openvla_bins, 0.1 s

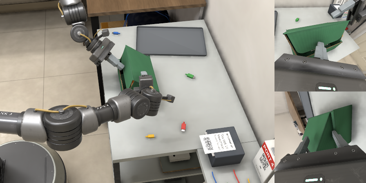R 26 -28 1288, -7 -31 95, 5 95 31, 78. L -68 -102 1354, 77 61 19, -41 70 -58, 0. Base. Camera 1120, 1 -63 -78

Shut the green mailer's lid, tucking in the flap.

128 127 130 115 128 128 184 127 129 129 128 128 128 0 128 128 128
